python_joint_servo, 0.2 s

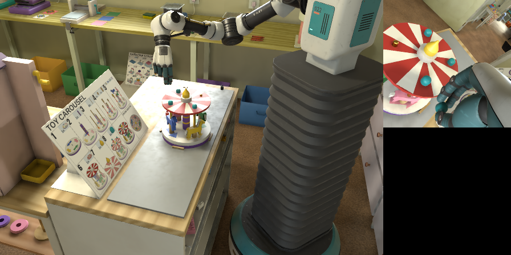R joints 20 47 93 81 -91 -55, 456 -379 1009, 2 3 -100, 42 91 4, 11, tips 15 32 125, 24 58 125, 6 58 125, -10 42 58, -22 41 52. Torso joints 449. Base. Camera 986 742 1652, -41 -71 -58, -87 50 0
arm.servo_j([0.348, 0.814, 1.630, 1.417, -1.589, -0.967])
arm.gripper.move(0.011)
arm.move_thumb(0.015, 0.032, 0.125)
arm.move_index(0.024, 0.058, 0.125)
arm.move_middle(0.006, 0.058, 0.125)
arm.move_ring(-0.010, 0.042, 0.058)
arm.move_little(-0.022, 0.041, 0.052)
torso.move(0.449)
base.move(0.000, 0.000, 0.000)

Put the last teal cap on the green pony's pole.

arm.servo_j([0.240, 0.866, 1.834, 1.481, -1.545, -0.861])
arm.gripper.move(0.000)
arm.move_thumb(0.016, 0.042, 0.122)
arm.move_index(0.023, 0.053, 0.124)
arm.move_middle(0.006, 0.054, 0.124)
arm.move_ring(-0.010, 0.041, 0.058)
arm.move_little(-0.021, 0.040, 0.053)
